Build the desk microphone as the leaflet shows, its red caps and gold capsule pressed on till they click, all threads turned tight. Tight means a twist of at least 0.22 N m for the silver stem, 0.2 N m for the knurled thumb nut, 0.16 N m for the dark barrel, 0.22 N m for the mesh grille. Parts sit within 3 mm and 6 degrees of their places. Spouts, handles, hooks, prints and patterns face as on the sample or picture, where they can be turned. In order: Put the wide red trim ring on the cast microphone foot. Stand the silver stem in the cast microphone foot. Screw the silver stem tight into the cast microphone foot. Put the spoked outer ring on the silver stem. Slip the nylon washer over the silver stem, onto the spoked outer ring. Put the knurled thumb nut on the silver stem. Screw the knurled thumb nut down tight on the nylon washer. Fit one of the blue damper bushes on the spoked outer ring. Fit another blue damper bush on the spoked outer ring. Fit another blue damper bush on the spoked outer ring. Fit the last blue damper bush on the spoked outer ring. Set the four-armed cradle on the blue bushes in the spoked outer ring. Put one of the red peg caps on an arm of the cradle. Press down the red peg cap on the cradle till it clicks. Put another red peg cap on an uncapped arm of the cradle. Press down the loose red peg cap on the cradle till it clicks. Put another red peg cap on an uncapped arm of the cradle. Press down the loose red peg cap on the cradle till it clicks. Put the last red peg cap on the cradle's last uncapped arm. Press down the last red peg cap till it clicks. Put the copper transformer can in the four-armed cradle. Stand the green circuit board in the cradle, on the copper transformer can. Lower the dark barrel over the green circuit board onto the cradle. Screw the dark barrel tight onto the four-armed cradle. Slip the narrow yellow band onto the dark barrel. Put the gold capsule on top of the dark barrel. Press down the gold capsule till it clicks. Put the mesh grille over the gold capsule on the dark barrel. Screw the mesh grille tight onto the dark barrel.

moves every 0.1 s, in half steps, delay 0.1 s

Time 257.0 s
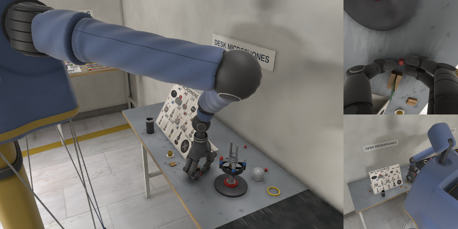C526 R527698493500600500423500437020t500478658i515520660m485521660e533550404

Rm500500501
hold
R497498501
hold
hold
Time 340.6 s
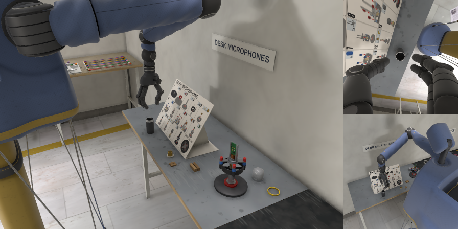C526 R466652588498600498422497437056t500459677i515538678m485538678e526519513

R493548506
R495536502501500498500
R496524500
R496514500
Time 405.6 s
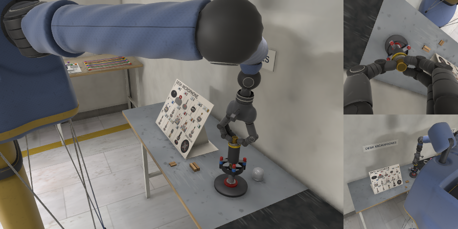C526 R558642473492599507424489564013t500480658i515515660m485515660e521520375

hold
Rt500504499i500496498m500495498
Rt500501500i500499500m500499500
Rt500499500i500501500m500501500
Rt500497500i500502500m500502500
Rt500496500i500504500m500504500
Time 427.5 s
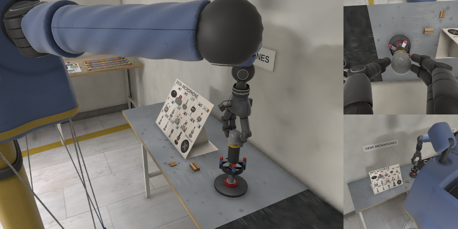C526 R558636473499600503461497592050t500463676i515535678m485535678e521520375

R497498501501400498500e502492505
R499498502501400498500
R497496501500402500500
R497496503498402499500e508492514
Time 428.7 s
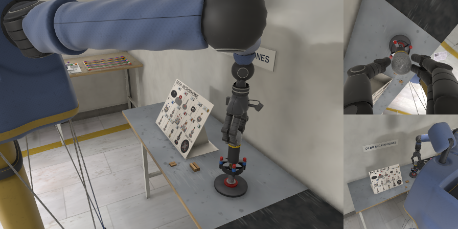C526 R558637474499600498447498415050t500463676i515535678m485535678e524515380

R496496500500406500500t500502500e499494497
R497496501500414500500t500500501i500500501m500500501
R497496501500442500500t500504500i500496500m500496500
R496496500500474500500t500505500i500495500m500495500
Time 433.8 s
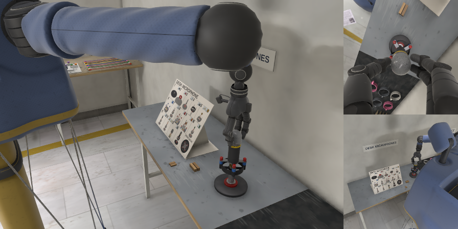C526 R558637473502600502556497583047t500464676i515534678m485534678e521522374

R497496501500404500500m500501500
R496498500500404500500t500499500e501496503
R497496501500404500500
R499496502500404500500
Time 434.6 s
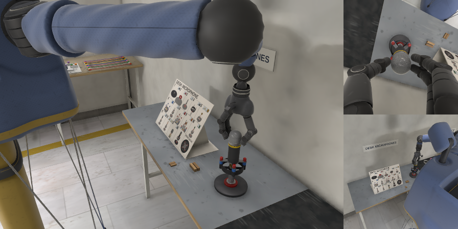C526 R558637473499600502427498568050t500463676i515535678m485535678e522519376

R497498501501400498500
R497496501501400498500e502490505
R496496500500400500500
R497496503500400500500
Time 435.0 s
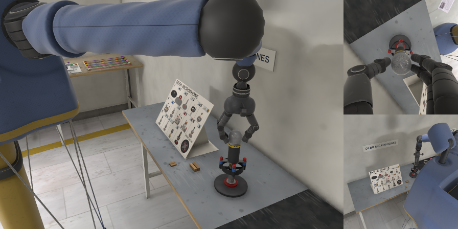C526 R558637473498600501400498502050t500463676i515535678m485535678e522518377

R497498503500400500500e505492510
R497496503500400500500
R495494502500400500500
R496496500500400500500e502494505
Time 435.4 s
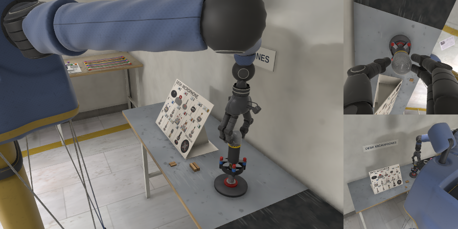C526 R558637473498600499424498435050t500463676i515535678m485535678e523516379

R496496500501402498500
R497496503501406498500t500502500i500499500m500499500
R496498500500414500500t500506499i500496499m500496499e500496500
R496498500500438500500t500505500i500495500m500495500
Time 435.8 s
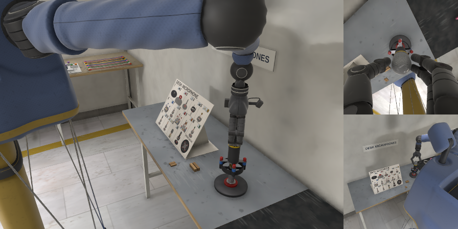C526 R558637473500600498485498401049t500463676i515535678m485535678e524514380

R496496500500470500500t500504500
Rt500498501i500496501m500501501
Rt500502500i500499500m500499500
Rt500507498i500496499m500496499
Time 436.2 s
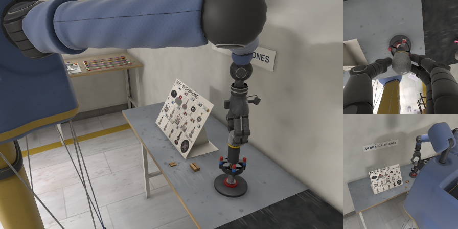C526 R558637473501600498514498401043t500466677i515531678m485532678e524513380

Rt500512497i500493498m500492498
R497498501500522500500t500511497i500492498m500492498
R497496501500554500500t500512497i500491498m500491498
R498496499500580500500i500490498e500504500
R498498499500592500500m500491498
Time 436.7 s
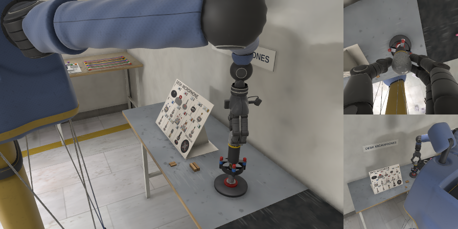C526 R558637474500600498496498400039t500469676i515530678m485531678e524514380

R498496499500598500500i500491498
R498496499498600499500
R498496499498602499500e500512496
R498498499500602500500
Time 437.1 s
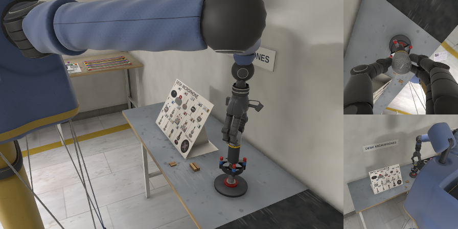C526 R558637473499600499433498426039t500469676i515530678m485530678e523516379

R498496499500600500500e496510492
R496496499500600500500
R496498499500602500500e496508494
R496496499500602500500
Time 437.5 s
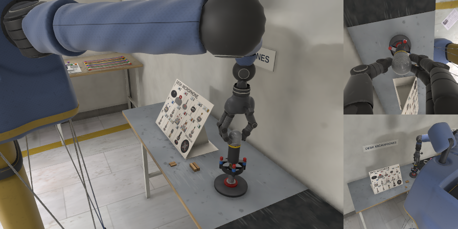C526 R558637473498600500401498490039t500469676i515530678m485530678e523518378

R496496500500600500500
R496498500500600500500e495510490
R496498500500598500500
R496496500500598500500
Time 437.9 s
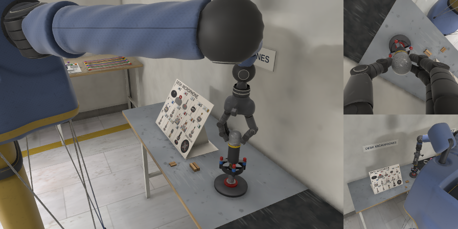C526 R558637473499600502420498560039t500469676i515530678m485530678e522519375

R496496500500596500500e497508497
R496498500500596500500
R496496500500596500500
R496498500500598500500e499506497
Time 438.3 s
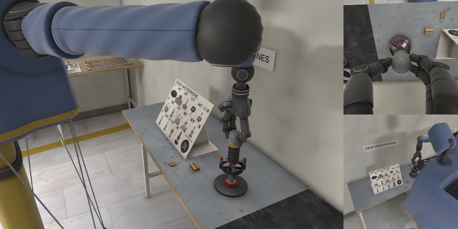C526 R558637473500600503477497597039t500469676i515530678m485530678e521521374

R495498502500598500500
R497496503500596500500
R495498502500596500500
R497498503500596500500e501506503
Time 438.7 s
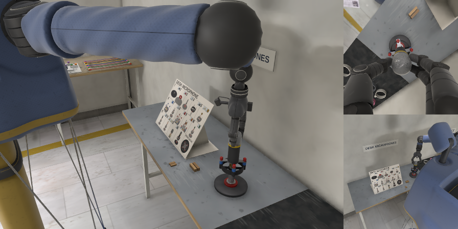C526 R558637473501600502546497589039t500469676i515530678m485530678e521522374

R497498503500596500500
R497496503500596500500
R497498501500590500500e502504505
R497498501500576500500
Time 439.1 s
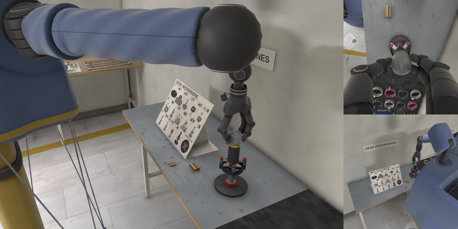C526 R557637473502600501592497538039t500469676i515530678m485530678e521523374

R497496501500546500500
hold
hold
Rt500511497m500492498
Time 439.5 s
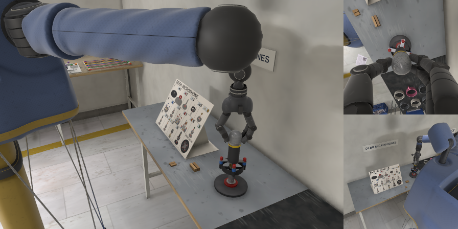C526 R557637473502600500600498503039t500469676i515530678m485530678e522523375

R497498501501496498500t500505499i500496499m500496499
R497498501501488498500t500499500i500501500m500501500
R496496500500462500500t500498500i500502500m500502500
R496496500500434500500t500498500i500503500m500503500e498498499
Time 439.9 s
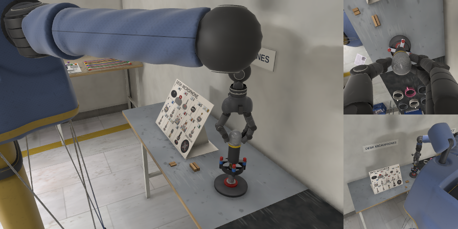C526 R557637473503600501600497507040t500468677i515530678m485531678e521523375

R498498499500416500500t500497500i500504500m500504500
R498496499500408500500m500503500
R498496499500406500500t500498500m500501500e499496497
R496496499500406500500
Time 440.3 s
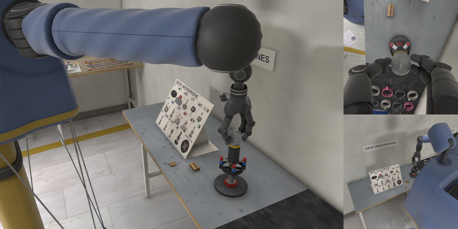C526 R558637473502600502581497559047t500464677i515534678m485535678e521523374

R497496501501404498500m500501500
R497498501501404498500e499500502
R497496501500404500500
R497496501500404500500e502490505
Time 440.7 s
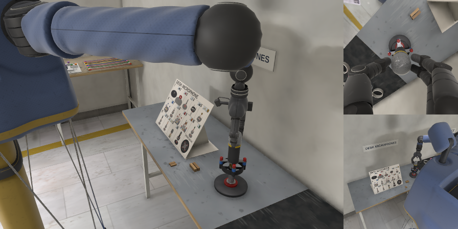C526 R558637473501600503525497597049t500464677i515535678m485535678e521522374

R498498499500402500500
R500496500500402500500
R497496501500400500500
R497496501501400498500e502494505
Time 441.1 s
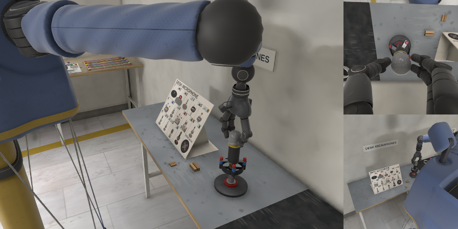C526 R558637473499600503455497589049t500464677i515535678m485536678e521520375

R497498501501400498500
R499496502500402500500
R499496504500402500500e507492515
R497496503500400500500
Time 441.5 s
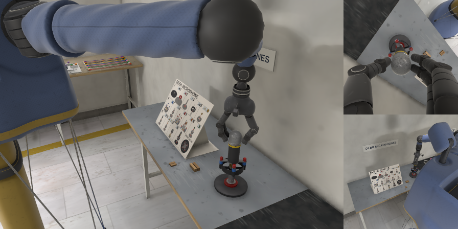C526 R558637473498600502407498538049t500464677i515535678m485536678e522519376

R495496502501400498500
R496496500501400498500e504492508
R496498500500400500500
R497496501500402500500
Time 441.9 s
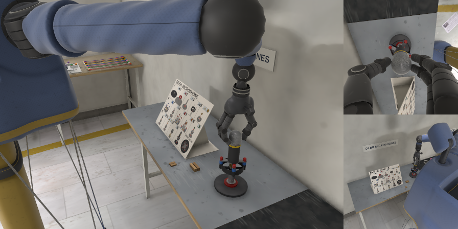C526 R558637473498600500406498466049t500464677i515535678m485536678e523517378

R495498502500402500500e504494508
R495496502501400498500
R495496502501400498500t500501500i500499500m500499500
R496496500500406500500t500503500i500498500e500494500
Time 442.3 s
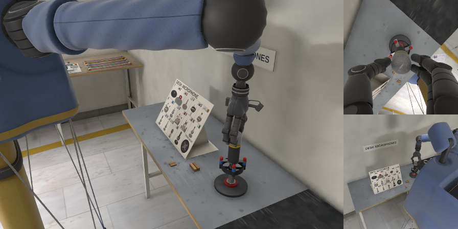C526 R558637473499600499452498412049t500464677i515535678m485536678e524515380

R497496501500416500500t500501500i500499500
R497496501500442500500t500505500i500495500m500495500
Rt500505500i500495500
Ri500495500m500495500
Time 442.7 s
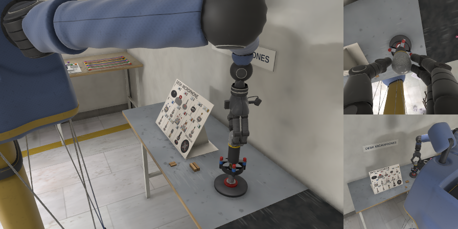C526 R558637474500600498508498400045t500466677i515533678m485534678e524514380

R496498500500500500500t500501500i500499500m500499500
Rt500506498i500496499m500497499
Rt500510497i500493498m500494498
Rt500512496i500491497m500492498
Rt500512496i500490497m500491498
R498496499501524498500t500512497i500491498
R498496499500554500500e500504500
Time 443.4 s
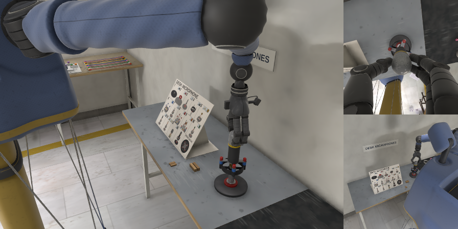C526 R558637474500600498511498401039t500469676i515530678m485530678e524514380

R498496499500580500500
R497496501498592499500
R498496499498598499500e500510496
R500496500500598500500
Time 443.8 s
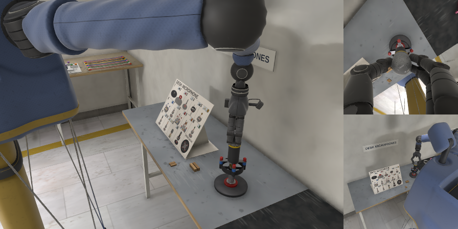C526 R558637473499600498461498408039t500469676i515530678m485530678e524515380

R498496499500598500500e498508495
R496496499500598500500
R496496500500600500500
R496496499500600500500e496510492
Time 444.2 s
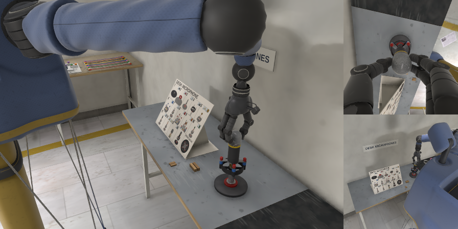C526 R558637473498600500410498456039t500469676i515530678m485530678e523517378

R498496499498598499500
R496496500498598499500
R496496500500598500500e496512494
R496496499500598500500
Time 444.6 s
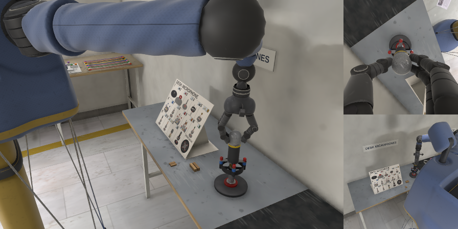C526 R558637473498600501404498527039t500469676i515530678m485531678e522519377

R496496499500598500500
R496498500500598500500e496508492
R496498500500600500500
R496500500500600500500
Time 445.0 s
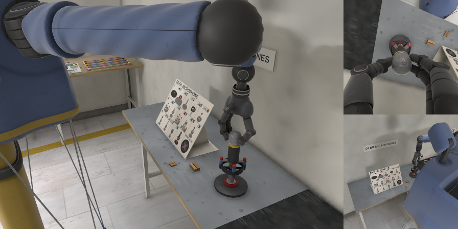C526 R558637473499600502445498583039t500469676i515530678m485530678e521520375

R496502500500594500500e496510492
R495504502500586500500
R495504502500560500500
R497504501500528500500
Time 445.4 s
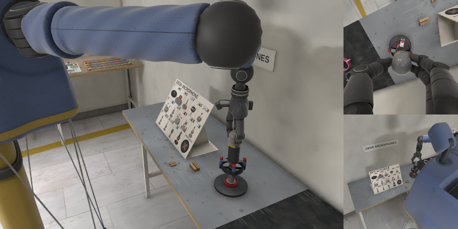C526 R558637473501600503510497599038t500469676i515530678m485530678e521522374

R497502501
hold
hold
R497504501500508500500t500519494i500486496m500487497
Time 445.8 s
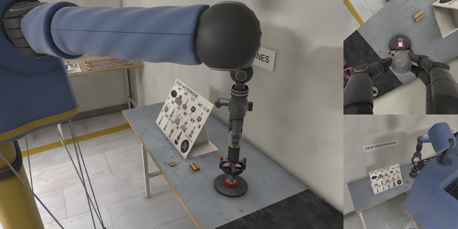C526 R558638473501600502522497597038t500469676i515530678m485530677e521522374

R497504501500524500500t500523492i500482495m500484496
R497504503500534500500t500523492m500483496
R497506503500536500500t500523492i500482495m500483495e501500503
R497506503500536500500
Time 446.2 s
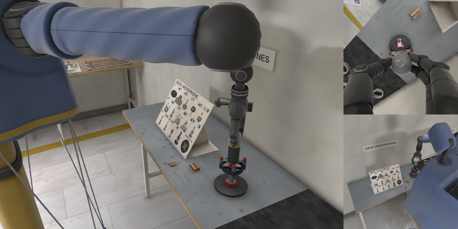C526 R558638473501600502536497593037t500470676i515529678m485530677e521523374

R497504503500538500500
R497506501500538500500
R497506501500538500500
R497504503500538500500
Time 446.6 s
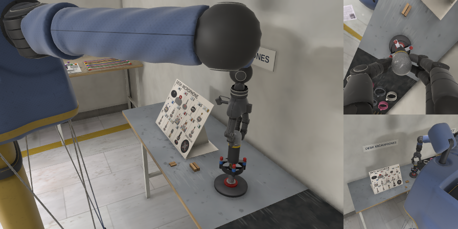C526 R558638473501600502560498580037t500469676i515529678m485529677e521523374

R497506503501538498500
R497506501501532498500
R497504501500522500500
R497496501500500500500
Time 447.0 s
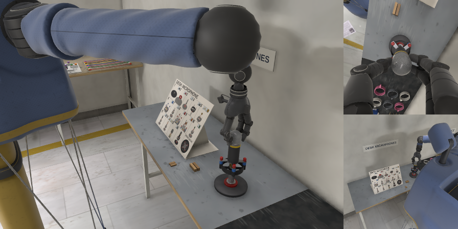C526 R557638473502600502578497563037t500469676i515529678m485529677e521524374

hold
R497498501
hold
hold
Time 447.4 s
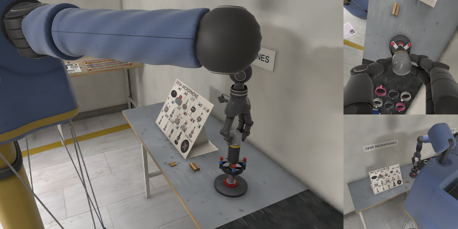C526 R557638473502600502578497563037t500470676i515529678m485529677e521524374

Rt500521493i500484495m500486496
Rt500510497i500493498m500493498
Rt500499500i500501500m500501500
Rt500498500i500502500m500502500
Rt500497500i500503500m500503500
Rt500497500i500504500m500504500
Ri500503500m500503500
Rm500501500
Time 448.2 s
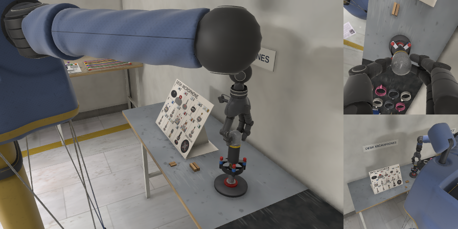C526 R558638473502600502578497563045t500465676i515533678m485533677e521524374

Rt500499500i500501500m500501500
R496488500i500501500
R496476500t500499500
R497458501
R497444501e496468499
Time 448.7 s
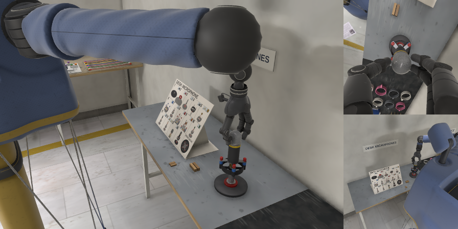C526 R557636473502600502578497563048t500464676i515535678m485535678e520523373

R494426500e493458495
R486410497e489464489
R464418487
R440436473
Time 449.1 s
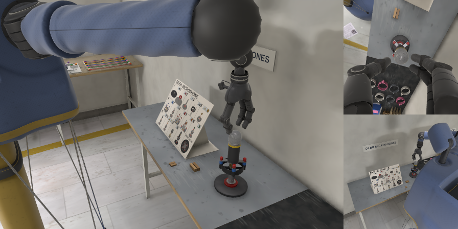C526 R556622472503600502578497563049t500463676i515535678m485535678e519516371

R423460465e465498451
R421480464e464492453
R428490471e469490463
R439494475e472496466
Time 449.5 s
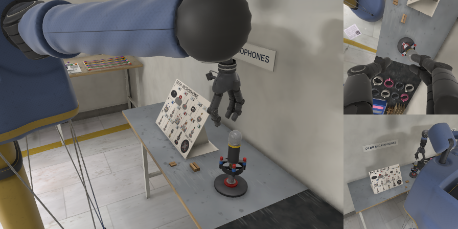C526 R543612466503600503578496563049t500463676i515535678m485535678e512514362

R451494482e479498477
R463496486e481500476
R472496490e485504482
R479496492e488502485
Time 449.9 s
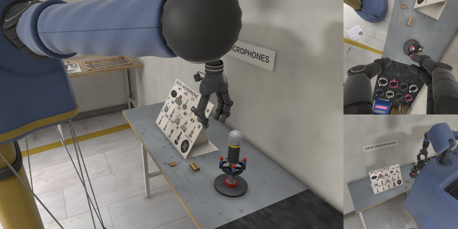C526 R533612462503600502578496563049t500463676i515535678m485535678e507513357

R487496495
R492496499
hold
hold
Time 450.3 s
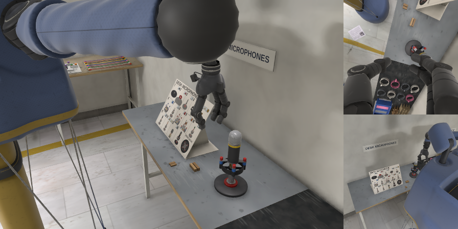C526 R530611460502600502578497563049t500463676i515535678m485535678e506513356

hold
hold
hold
hold
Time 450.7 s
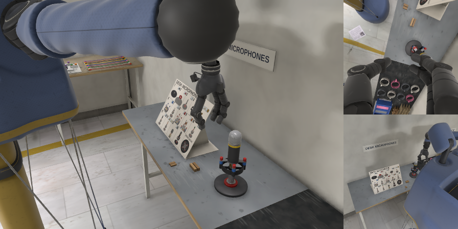C526 R530612460502600502578497563049t500463676i515535678m485535678e506513356

hold
hold
hold
hold
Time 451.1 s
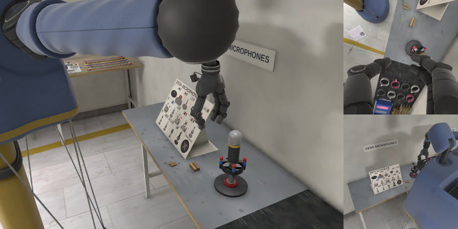C526 R530612460502600502578497563049t500463676i515535678m485535678e506513356

done
